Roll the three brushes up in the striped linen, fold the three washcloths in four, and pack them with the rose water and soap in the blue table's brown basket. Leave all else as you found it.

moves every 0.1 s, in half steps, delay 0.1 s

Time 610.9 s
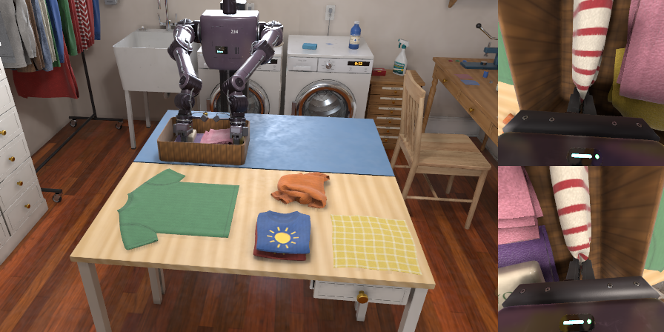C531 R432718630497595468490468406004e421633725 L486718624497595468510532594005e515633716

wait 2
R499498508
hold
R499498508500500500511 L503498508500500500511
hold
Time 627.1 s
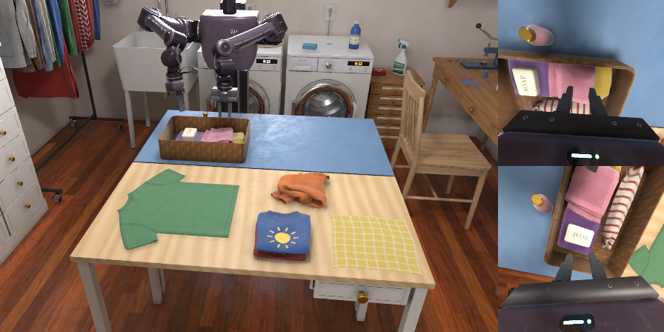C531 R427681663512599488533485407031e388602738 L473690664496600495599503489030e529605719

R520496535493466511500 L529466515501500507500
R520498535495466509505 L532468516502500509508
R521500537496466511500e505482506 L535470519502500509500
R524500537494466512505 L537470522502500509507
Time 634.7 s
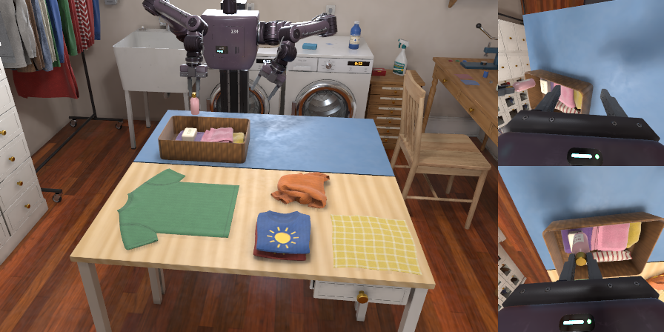C531 R439671672497598479599500489021e394586745 L512673687450586505586550490077e590611747

R464504447e518518481
R462508448
R464508447e518532474
R466510450e518536471
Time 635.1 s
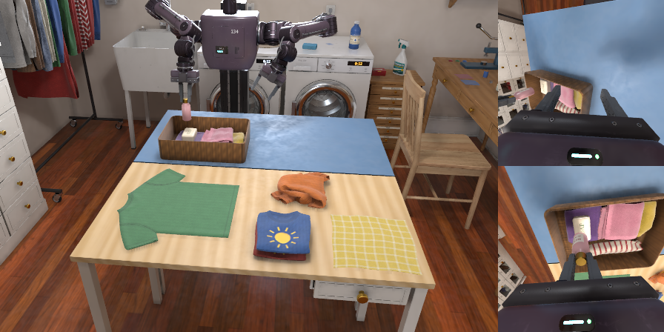C531 R432672661497598479599500489021e397590741 L512673687450586505586550490077e590611747

R469514453
R471514456
R473512458
R477516460e534544471
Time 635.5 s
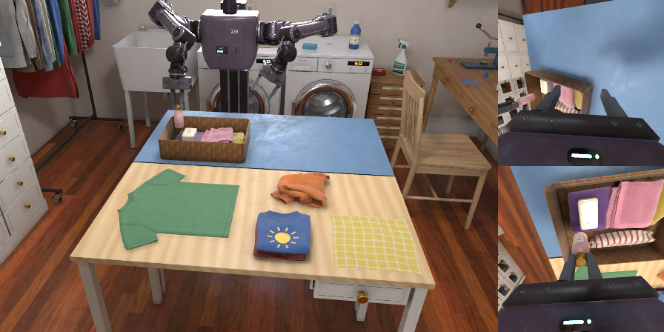C531 R425675649497598479599500489021e402596736 L512673687450586505586550490077e590611747

R478522462e535552470
R477526464e542554473
R479530466e550560474
R482530471
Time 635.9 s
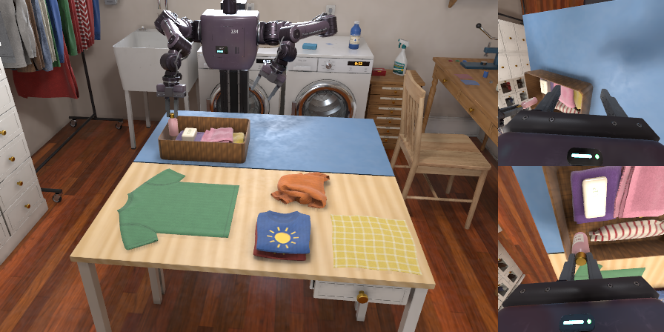C531 R421680641497598479599500489021e408605730 L512673687450586505586550490077e590611747

R491516485
hold
hold
R496498508
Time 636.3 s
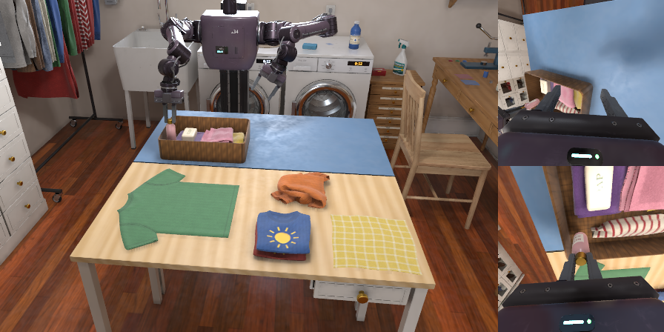C531 R419684636497598479599500489021e415612728 L512673687450586505586550490077e590611747

hold
hold
R499500508
R497500510
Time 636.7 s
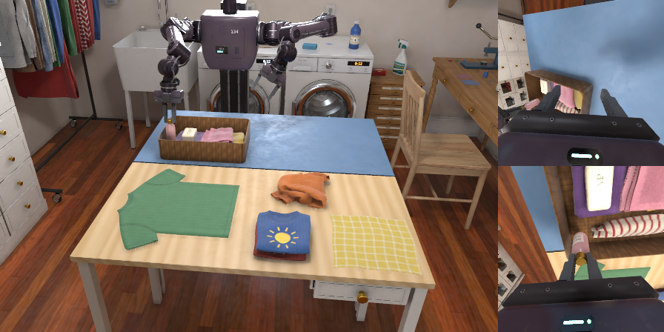C531 R419684636497598479599500489021e415612728 L512673687450586505586550490077e590611747

hold
hold
hold
R498512507
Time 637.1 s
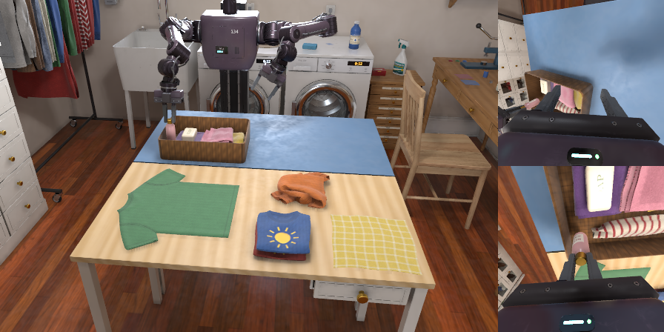C531 R418684636497598479599500489021e414612728 L512673687450586505586550490077e590611747

R498526507
R498540507502498499500
R496546505
R498540504
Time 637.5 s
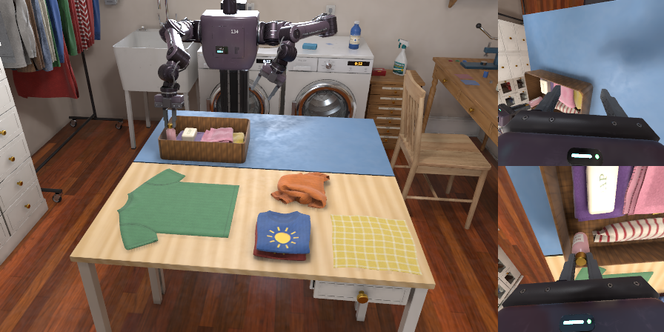C531 R418691636498598479599500490021e413615727 L512673687450586505586550490077e590611747

R498530504
hold
R498502507
R498498507
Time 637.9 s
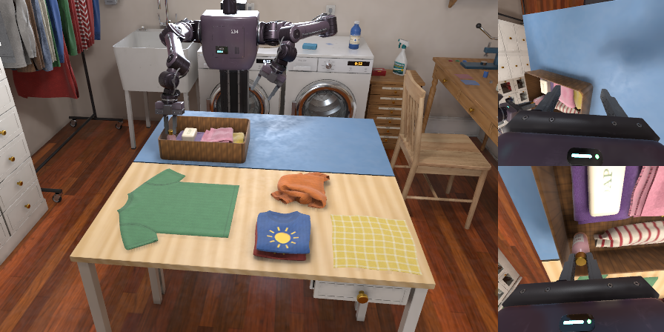C531 R418697636498598479599500490021e413618727 L512673687450586505586550490077e590611747

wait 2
R498500507
R498502507
R498504507
R498504507
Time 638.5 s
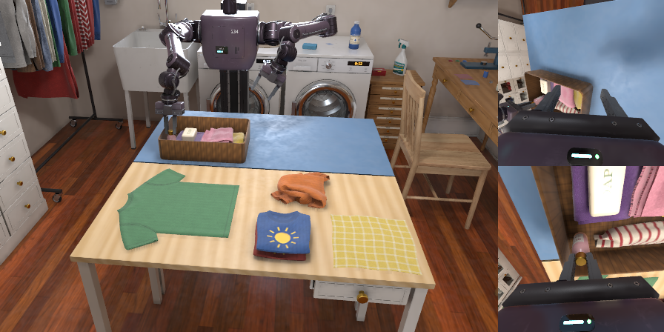C531 R418697636498598479599500490021e413618727 L512673687450586505586550490077e590611747

R498504507
R498504507
R496504505
R499504506
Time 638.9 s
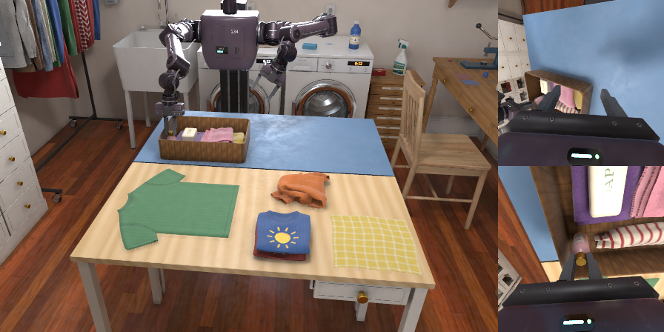C531 R418698636498598479599500490021e413619726 L512673687450586505586550490077e590611747

R499504506
R499506506
hold
R499498506
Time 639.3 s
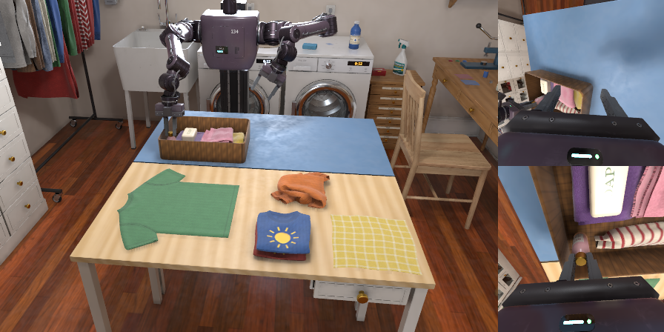C531 R418699636498598479599500490021e413620726 L512673687450586505586550490077e590611747

hold
hold
hold
hold
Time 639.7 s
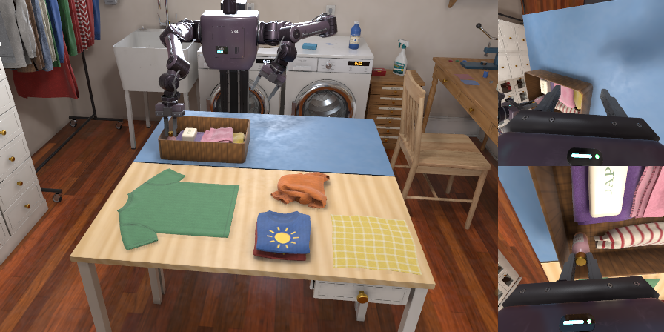C531 R418699636498598480599500490021e413620726 L512673687450586505586550490077e590611747

hold
R498498507500500500516
hold
hold
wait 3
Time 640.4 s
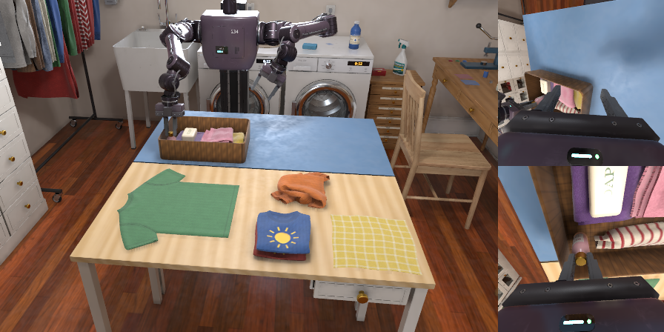C531 R418699636498598480599500490022e413620726 L512673687450586505586550490077e590611747

R498500507
hold
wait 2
R498478507499502498500
R497454510
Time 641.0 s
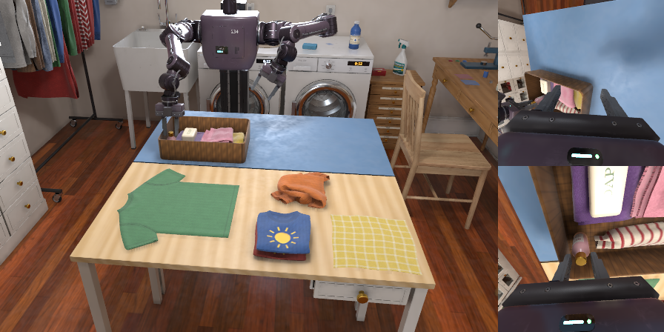C531 R418698636498598480599500490037e413620726 L512673687450586505586550490077e590611747

R498444514
R499446518502500499508
R498444527504500495500
R497444538504500492516
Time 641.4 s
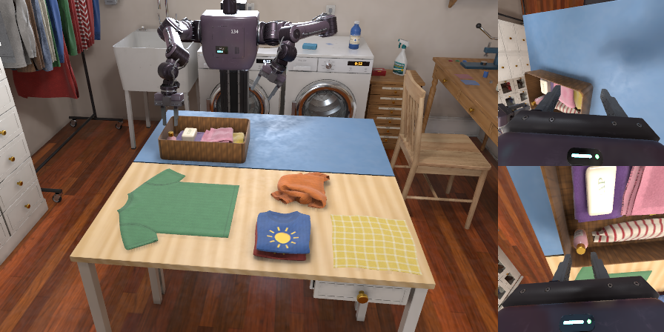C531 R418686638499598480599499489037e411613728 L512673687450586505586550490077e590611747

R497450548505500491500
R496458554507498489525
R495462562506498485500
R494466571505498484509
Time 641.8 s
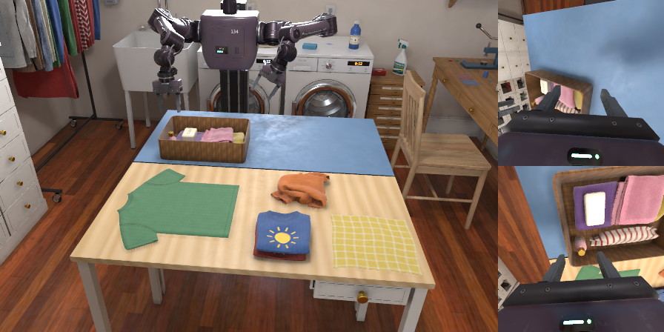C531 R418676648506598483599492490062e401604733 L512673687450586505586550490077e590611747

R492472577507498482500
R491476580508498481506
R490482579507498479500e431496545
R489488574507498479505e436494552
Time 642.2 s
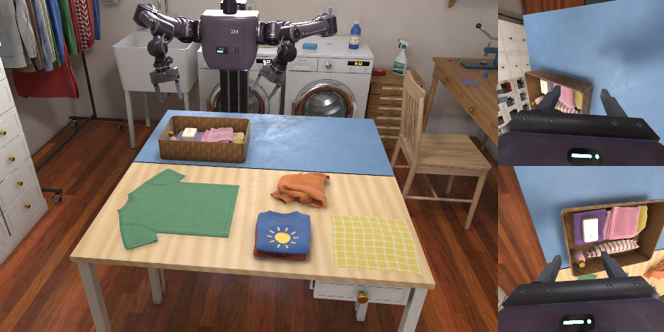C531 R417670664520597488597479490076e382600743 L512673687450586505586550490077e590611747

R488494570507498479500e444504546
R489498564507498479504e447516543
R488500560505498481500
R486500557505498481500
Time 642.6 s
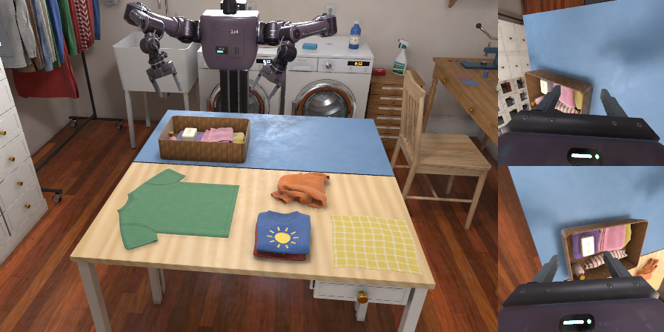C531 R415669678535593492593465491085e368601755 L512673687450586505586550490077e590611747

R484498555505498481500
R487500548504500482500
R493500531503500490500
R497500512502500496503
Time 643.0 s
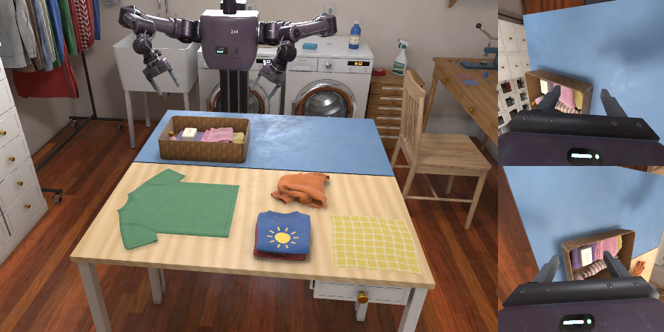C531 R412669688546589494588454490085e358606765 L512673687450586505586550490077e590611747

R501498502
hold
hold
hold
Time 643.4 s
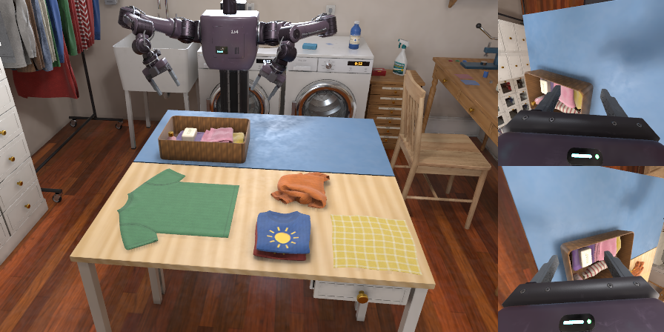C531 R412669689548588495587452490088e357607766 L512673687450586505586550490077e590611747

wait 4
R501498502
R502498499
R502498499
hold
hold
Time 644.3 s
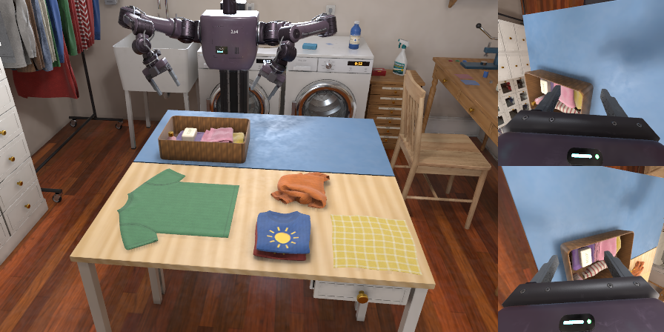C531 R412669689547588495587452490088e357607766 L512673687450587505586550490077e590611747

hold
hold
hold
hold
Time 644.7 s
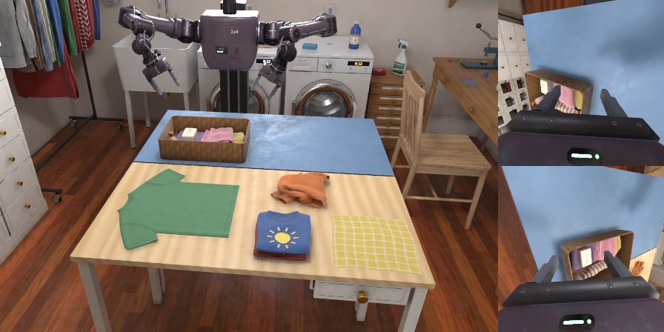C531 R412669689547588495587452490088e357607766 L512673687450587505586550490077e590611747

hold
hold
hold
hold
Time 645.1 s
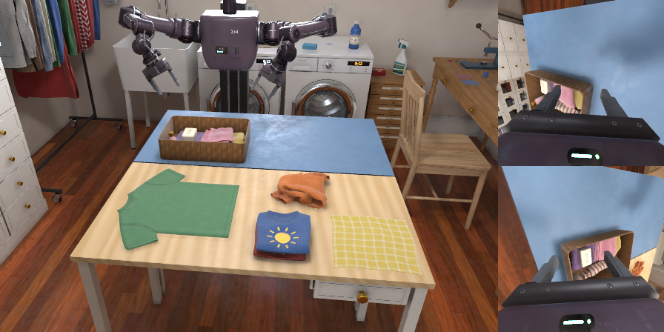C531 R412669689547588495587452490088e357607766 L512673687450587505586550490077e590611747

done
